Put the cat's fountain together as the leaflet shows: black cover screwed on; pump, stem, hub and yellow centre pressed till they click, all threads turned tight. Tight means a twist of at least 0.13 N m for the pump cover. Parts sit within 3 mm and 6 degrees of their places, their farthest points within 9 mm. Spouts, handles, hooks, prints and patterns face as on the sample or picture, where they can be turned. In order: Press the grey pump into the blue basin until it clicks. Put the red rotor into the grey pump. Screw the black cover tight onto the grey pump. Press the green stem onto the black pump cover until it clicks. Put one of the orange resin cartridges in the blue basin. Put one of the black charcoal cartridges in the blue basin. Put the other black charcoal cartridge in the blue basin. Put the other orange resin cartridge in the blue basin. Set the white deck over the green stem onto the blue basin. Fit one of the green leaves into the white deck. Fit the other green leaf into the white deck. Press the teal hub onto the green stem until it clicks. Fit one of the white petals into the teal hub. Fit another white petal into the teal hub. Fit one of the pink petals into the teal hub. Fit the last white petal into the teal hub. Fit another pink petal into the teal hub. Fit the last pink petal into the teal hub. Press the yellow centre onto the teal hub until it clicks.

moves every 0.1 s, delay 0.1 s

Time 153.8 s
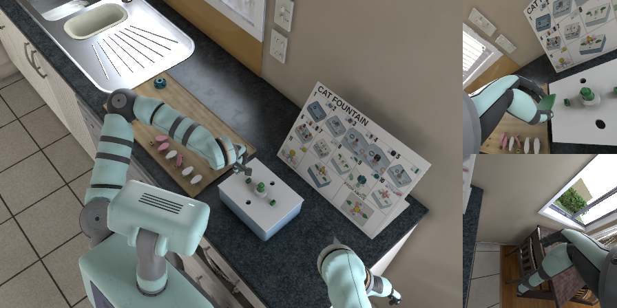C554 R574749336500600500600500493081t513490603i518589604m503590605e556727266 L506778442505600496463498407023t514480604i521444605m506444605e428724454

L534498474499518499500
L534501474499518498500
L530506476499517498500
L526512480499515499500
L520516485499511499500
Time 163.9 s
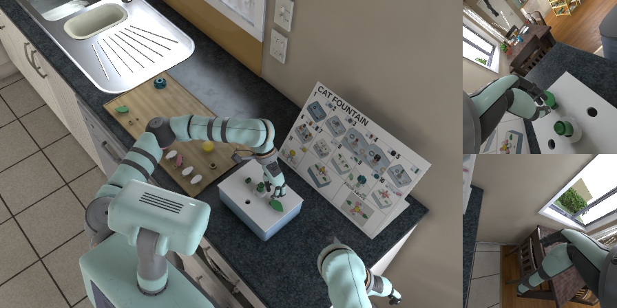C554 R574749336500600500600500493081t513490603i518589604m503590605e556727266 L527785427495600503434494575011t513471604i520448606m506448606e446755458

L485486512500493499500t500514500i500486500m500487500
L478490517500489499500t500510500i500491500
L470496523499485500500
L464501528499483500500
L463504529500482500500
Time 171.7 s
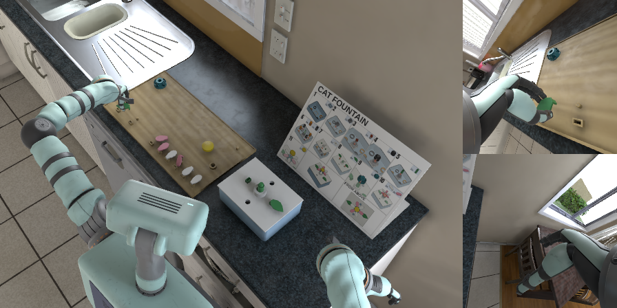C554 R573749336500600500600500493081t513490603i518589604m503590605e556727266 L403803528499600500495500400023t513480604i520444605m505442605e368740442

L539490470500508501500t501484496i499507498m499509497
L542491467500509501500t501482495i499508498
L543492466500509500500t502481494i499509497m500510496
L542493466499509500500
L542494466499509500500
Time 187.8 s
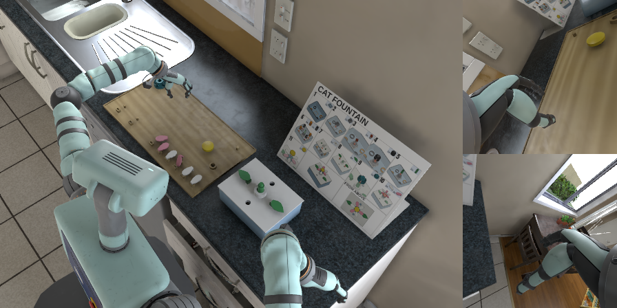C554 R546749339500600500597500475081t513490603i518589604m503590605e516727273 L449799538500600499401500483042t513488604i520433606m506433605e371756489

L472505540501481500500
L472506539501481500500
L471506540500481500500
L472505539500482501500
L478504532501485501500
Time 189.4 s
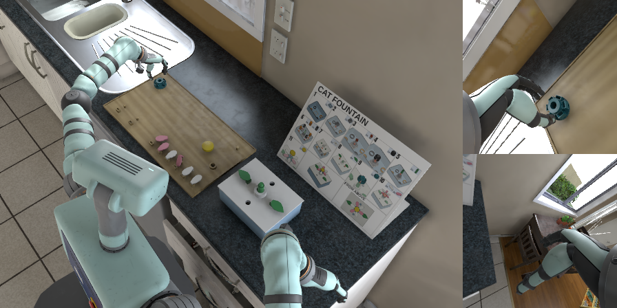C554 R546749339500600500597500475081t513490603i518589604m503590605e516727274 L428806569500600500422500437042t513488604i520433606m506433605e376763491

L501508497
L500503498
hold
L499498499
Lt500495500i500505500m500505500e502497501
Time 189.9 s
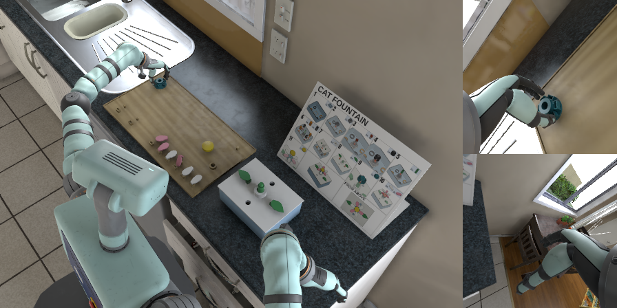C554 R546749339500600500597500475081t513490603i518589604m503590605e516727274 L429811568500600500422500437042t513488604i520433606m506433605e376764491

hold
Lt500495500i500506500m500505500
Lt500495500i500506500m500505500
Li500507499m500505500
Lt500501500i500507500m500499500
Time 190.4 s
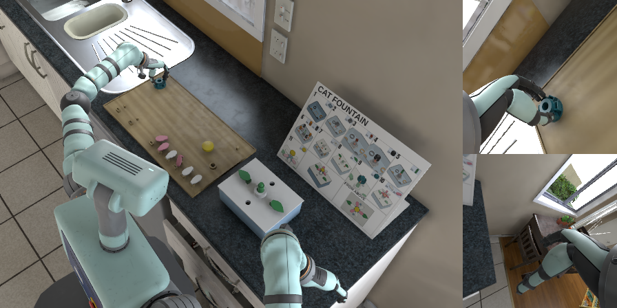C554 R546749339500600500597500475081t513490603i518589604m503590605e516727274 L429811569500600500422500437033t513484605i520439606m506438605e376763491

Lt500498500i500502500m500501500
Lt501494499i500503499m500502499
Lt501489498i499504498m500505499
Lt501486497i499506498m500506498
hold
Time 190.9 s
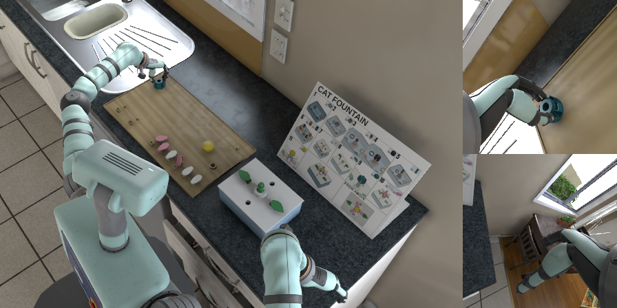C554 R546749339500600500597500475081t513490603i518589604m503590605e516727274 L429811569500600500422500437032t512485605i520442606m506439605e376763491

hold
hold
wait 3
L500498498
hold
hold
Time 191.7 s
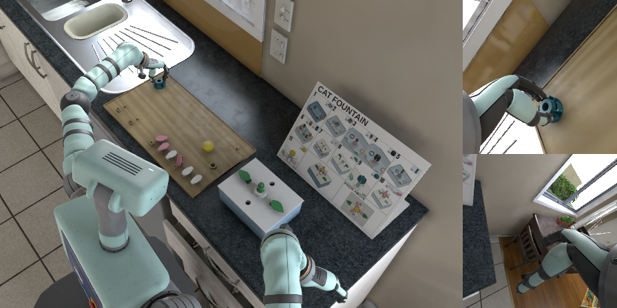C554 R546749339500600500597500475081t513490603i518589604m503590605e516727274 L429811568500600500422500437032t511485605i520442605m506439605e376763491

L500491498500501500500
L502484496
L505482490500503500500
L510482482500505500500
L517482472500508500500
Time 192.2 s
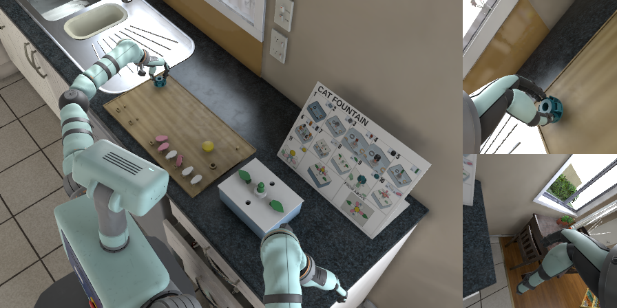C554 R546749339500600500597500475081t513490603i518589604m503590605e516727274 L430806567500600500421500439032t511485605i520442605m506439605e375761490

L523483463500511500500
L527485458500513499500
L529487456500514499500
L529488455500514499500
L529489455500513499500
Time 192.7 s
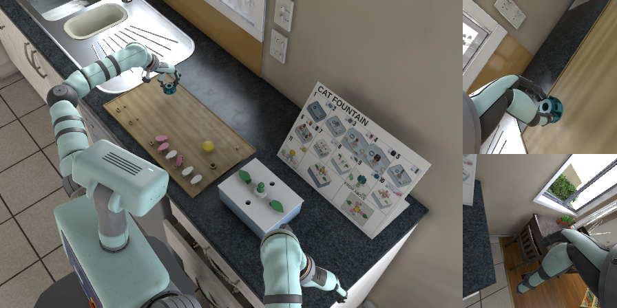C554 R546749339500600500597500475081t513490603i518589604m503590605e516727274 L443798547500600501410500457032t511485605i520442605m506439605e369753488

L528489455499513500500
L529488455499514499500
L530488456500514499500
L529488455500514499500
L529488455499514499500
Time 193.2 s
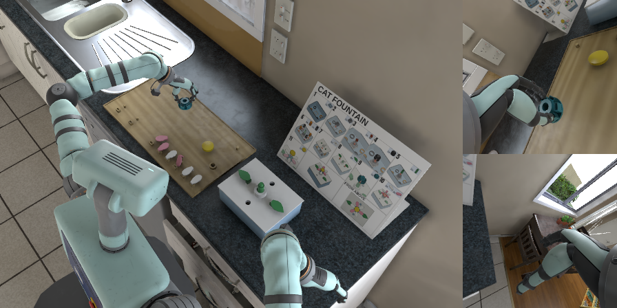C554 R546749339500600500597500475081t513490603i518589604m503590605e516727274 L459793523501600501402501481032t511485605i520442605m506439605e371752488

L529489456499514499500
L529489456500514499500
L529489456500514499500
L529488456499513500500
L528488456499513500500
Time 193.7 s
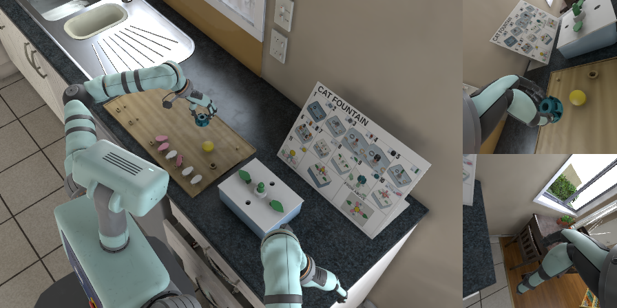C554 R546749339500600500597500475081t513490603i518589604m503590605e516727274 L476788499502600501400502507032t511485605i520442605m506439605e381758492

L528489456500514499500
L528489456500514499500
L528489456500513499500
L528489456499513499500
L528489456499513499500
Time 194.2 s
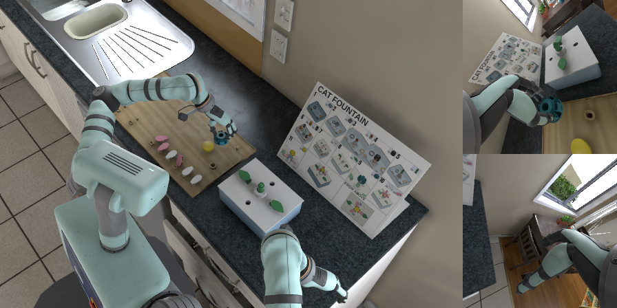C554 R546749339500600500597500475081t513490603i518589604m503590605e516727274 L492782475502600501405502532032t511485605i520442605m506439605e402762495

L528488456500514499500
L528489457500514499500
L528489457499513499500
L528490457499513499500
L526492458500513499500
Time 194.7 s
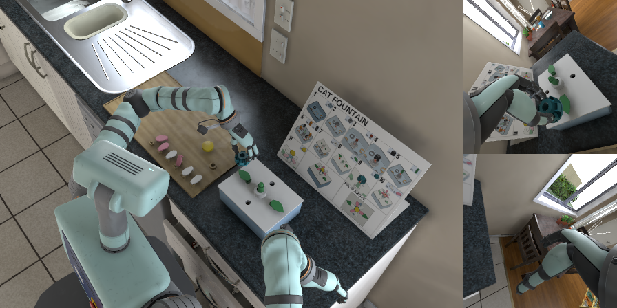C554 R546749339500600500597500475081t513490603i518589604m503590605e516727273 L509777451503600499417502556032t511485605i520442605m506439605e427761490

L521497465500510499500
L516502474500507499500
L509507485499505499500
L503509493499503499500
L500506498
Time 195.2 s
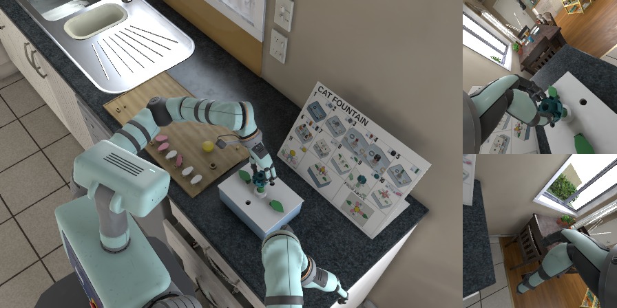C554 R546749339500600500597500475081t513490603i518589604m503590605e516727273 L520777434503600499428503569032t511485605i520442605m506439605e443761482

hold
L498499500
hold
hold
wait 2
L498499502
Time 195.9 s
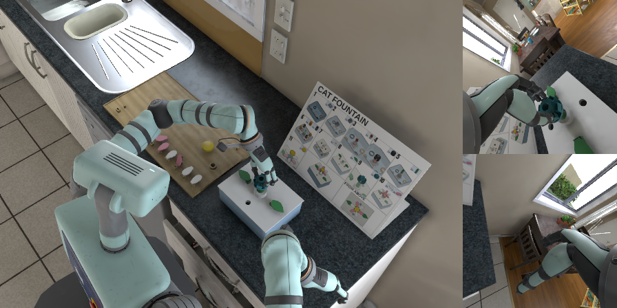C554 R546749339500600500597500475081t513490603i518589604m503590605e516727273 L521779433503600498429503570032t511485605i520442605m506439605e444763482

hold
hold
hold
L499500500500501501500
L500502500
L499503500
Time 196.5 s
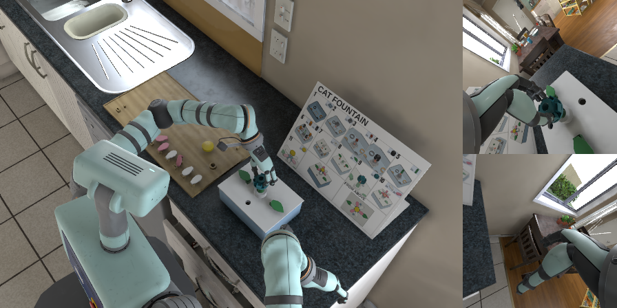C554 R546749339500600500597500475081t513490603i518589604m503590605e516727273 L521780434502600498429503571032t511485605i520442605m506439605e443763482

L498505500499500500500
L498506500
L499506500500500500500
hold
hold
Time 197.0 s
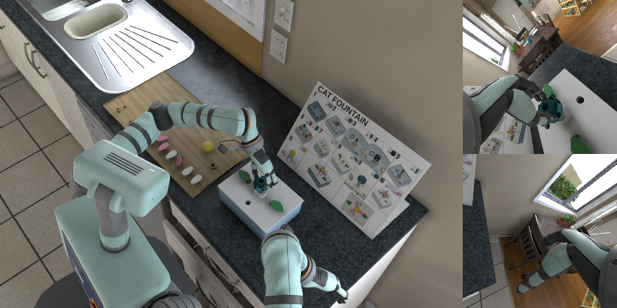C554 R546749339500600500597500475081t513490603i518589604m503590605e516727273 L521783434502600498429503571031t511485604i520442605m506439605e443765482

hold
hold
L498502501500498500500
L498504500500496500500
L499507500500497500500
L499509501
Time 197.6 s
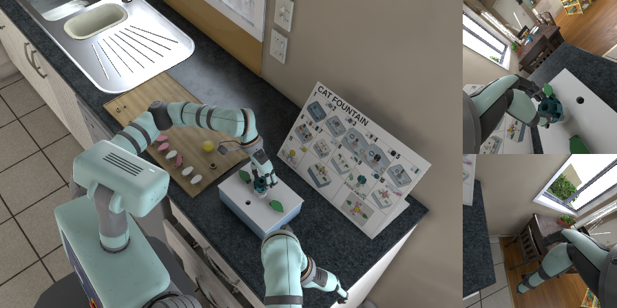C554 R546749339500600500597500475081t513490603i518589604m503590605e516727273 L521783434502600498427503569031t510484604i520442605m506438605e443765482

L499510501
L499512501
hold
hold
L499508502
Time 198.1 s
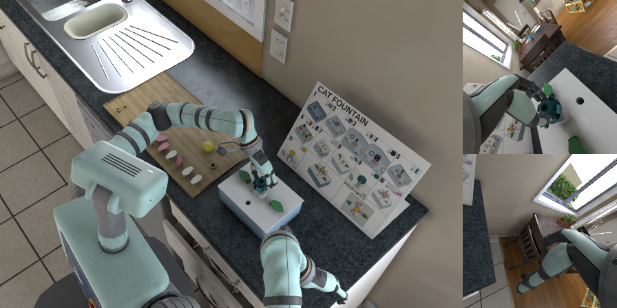C554 R546749339500600500597500475081t513490603i518589604m503590605e516727274 L520784433503600498427503568031t508485604i520443605m506439605e443766482

L499504502
L499501501
L499499501m499506499
L498498501t504490499i500503499m499504499
Lt504497500i500497500m499500500
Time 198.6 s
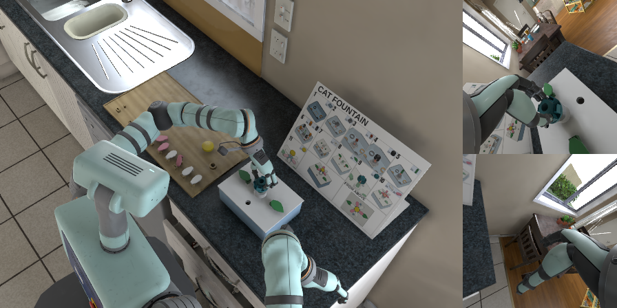C554 R546749339500600500597500475081t513490603i518589604m503590605e516727274 L521784434502600498427502568031t509484604i520442605m506438605e443765482

Lt503501500i500494500m499498499
Lt503502500i500494500m500497499
Lt503503500m500498500
hold
hold
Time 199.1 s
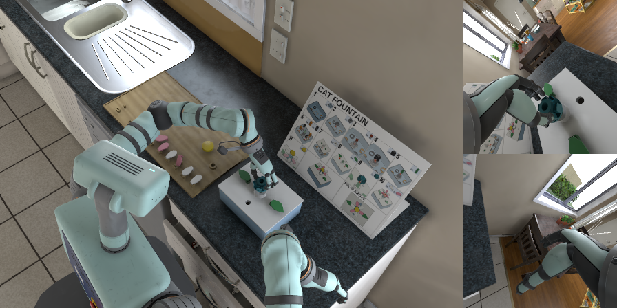C554 R546749339500600500597500475081t513490603i518589604m503590605e516727273 L521783434502600498427503568037t513485604i520436605m505435605e443765482

L499492500t500501500
L498485500t499497500i500503500m500503500
L496482501i500502500m500502500
L493481503t500492499i499503499m500503499
L487486506t500500501i499500500m500501500
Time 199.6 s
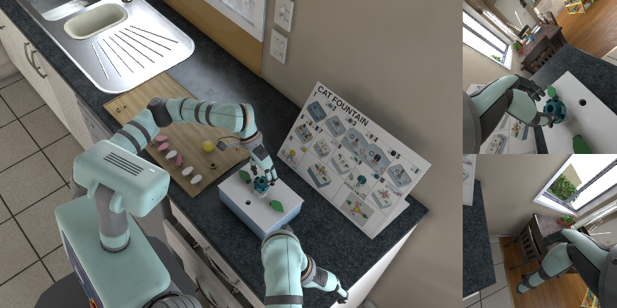C554 R546749339500600500597500475081t513490603i518589604m503590605e516727273 L520777434502600498427503568034t513484604i520437605m505437605e443762482

L480492509500501500500t500497500i500502500m500502500
L471500513500502500500t500502500i500500501m500501500
L463507517500502501500t500501500
L459514520501502501500
L457519520501503501500
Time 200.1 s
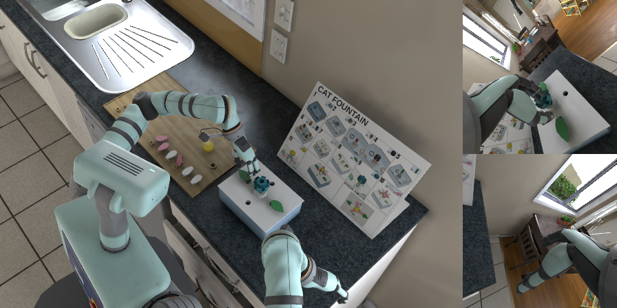C554 R546749339500600500597500475081t513490603i518589604m503590605e516727273 L506777441502600498428502570031t513482604i520438606m505439605e432761489

L457522520
L458524520500502501500
L459526520500503501500
L460527518500503502500e454513502
L464529516501502502500e459513499
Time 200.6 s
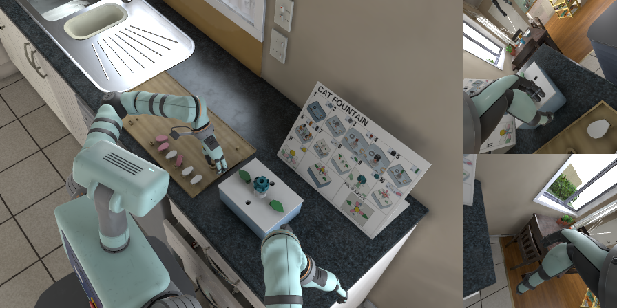C554 R546749339500600500597500475081t513490603i518589604m503590605e516727273 L483791452502600499432502573032t513483604i520438606m505439605e405768495

L471530514501502501500
L480527509
L489521504
L496512501
hold
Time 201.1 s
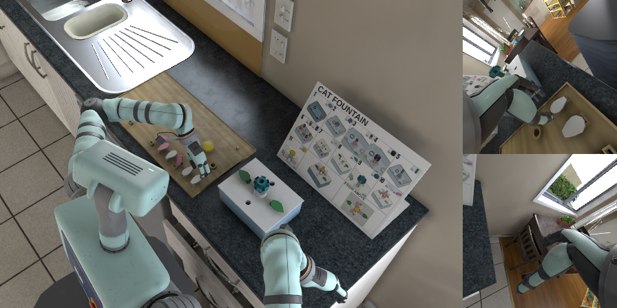C554 R546749339500600500597500475081t513490603i518589604m503590605e516727274 L471805457500600500433500574032t513483604i520438606m505439605e388774493

hold
L499498500
L498500499
L495506496
L493512494500501500500
L495515495
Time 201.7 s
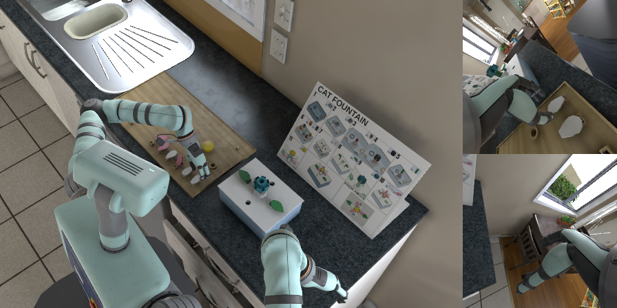C554 R546749339500600500597500475081t513490603i518589604m503590605e516727274 L471807457500600500433500574032t513483604i520438606m505439605e387775493

L497513498
L498507499
hold
hold
Lt500497500i500504499m500502500
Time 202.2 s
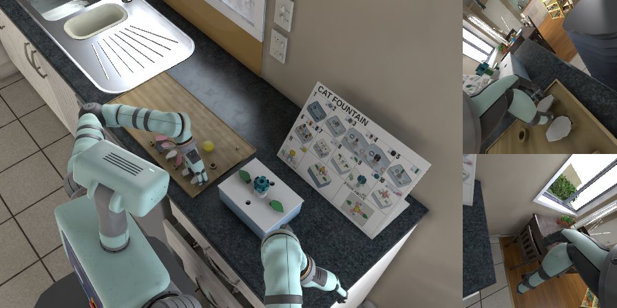C554 R546749339500600500597500475081t513490603i518589604m503590605e516727274 L469813456500600500434500575032t513483604i520438606m505439605e386778492

Lt500495500i500506499m500504500
Li500505500m500504500
Lt500496500i500504500m500504500
Lt500496500i500504500m500504500
Lt500498500i500505500m500504500
Lt500497500i500501500m500501500
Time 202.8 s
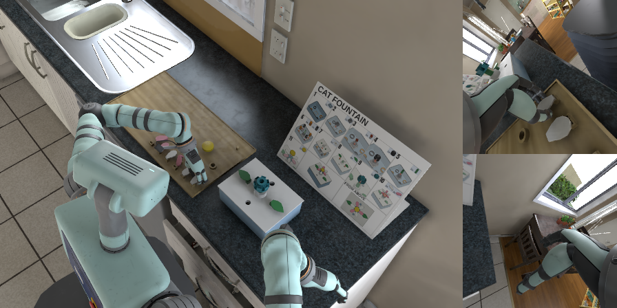C554 R546749339500600500597500475081t513490603i518589604m503590605e516727274 L469813456500600500434500575021t513478605i520445605m505444605e386778492

Lt501490497i500504498m500503498
Lt501483494i499507497m500507497
Lt502482494i499508498m500508497
Li499509498m500509497
Lt501483495
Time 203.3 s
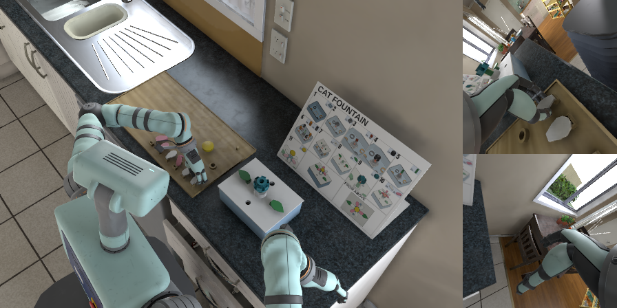C554 R546749339500600500597500475081t513490603i518589604m503590605e516727274 L469813456500600500434500575018t513476604i520445605m506444605e386778492

hold
Li498509497
hold
hold
hold
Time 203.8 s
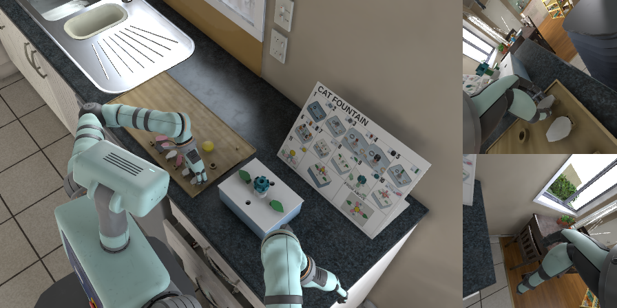C554 R546749339500600500597500475081t513490603i518589604m503590605e516727274 L469813456500600500434500575018t513476604i520446605m506445605e386778492

hold
L500499499
hold
hold
hold
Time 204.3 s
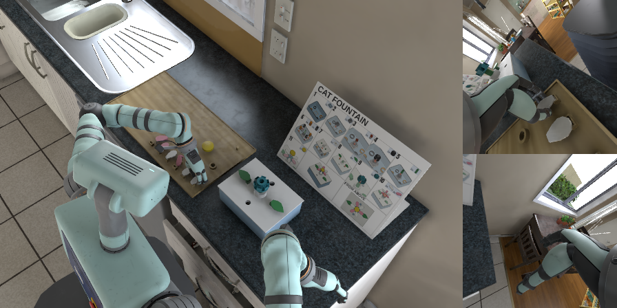C554 R546749339500600500597500475081t513490603i518589604m503590605e516727274 L470813455500600500434500575018t513476604i520446605m506445605e386778492

L499492499
L499484499
L502477499500501500500
L507471497500502500500
L516467494500504499500
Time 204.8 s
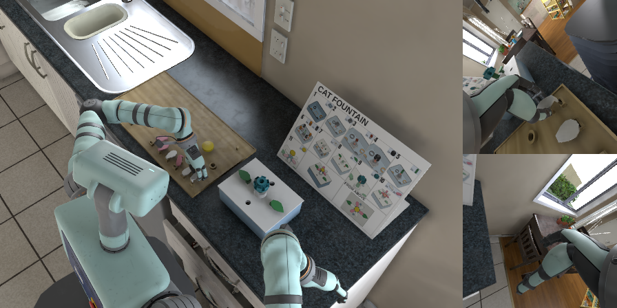C554 R546749339500600500597500475081t513490603i518589604m503590605e516727274 L471805455500600500435500576018t513476604i520446605m506445605e387774493

L525466491501507499500
L533467488501508499500
L539468486501509499500
L542470485501511498500
L543472485500511498500
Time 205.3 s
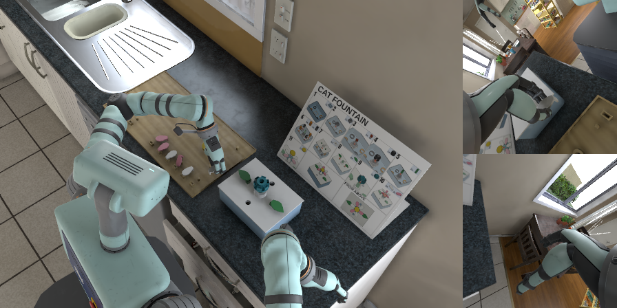C554 R546749339500600500597500475081t513490603i518589604m503590605e516727274 L488788450501600501446499584018t513476604i520446605m506445605e410769494

L543474485500511498500
L543476485501511498500
L545479484501511498500
L546482484500511497500
L542487486500511497500
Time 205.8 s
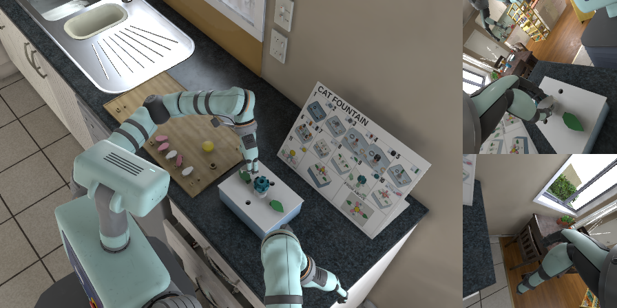C554 R546749339500600500597500475081t513490603i518589604m503590605e516727274 L513775441503600501466500594018t513476604i520446605m506445605e440761484

L537494488501509498500
L527502491501507498500
L516508495500504498500
L508512498500502498500t503483494m499509496
L503513500
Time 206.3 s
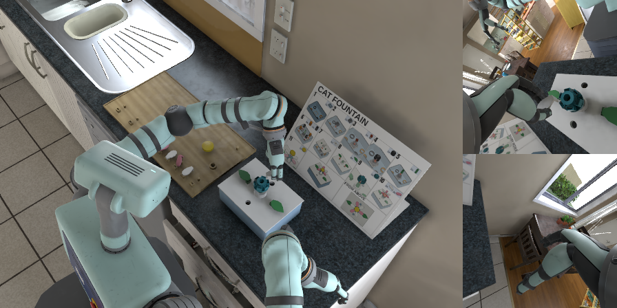C554 R546749339500600500597500475081t513490603i518589604m503590605e516727274 L530776436506600501480500598018t513476604i520446605m506445605e458757470

L500508500
hold
hold
hold
hold
